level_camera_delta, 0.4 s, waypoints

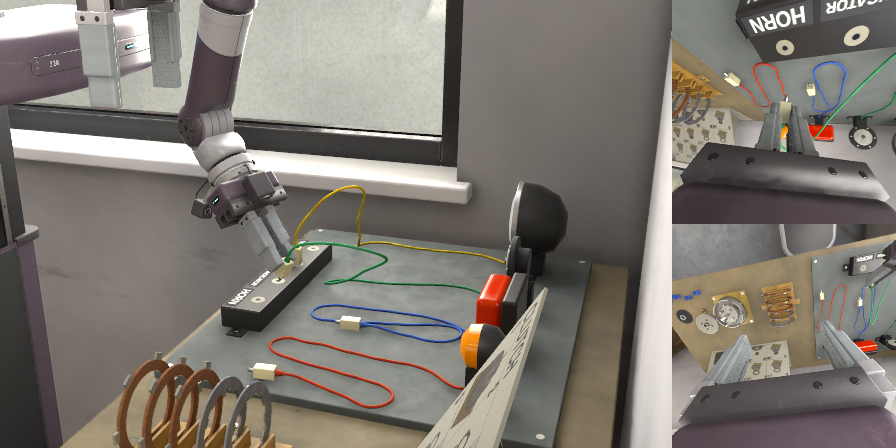R -190 137 778, 0 100 0, 34 0 94, 94. L -83 428 1048, 48 75 -46, 70 -1 71, 14. Base. Camera 531, 0 34 94, 100 1 0

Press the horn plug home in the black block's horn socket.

R500500500 L469506514474504475486 B500500500
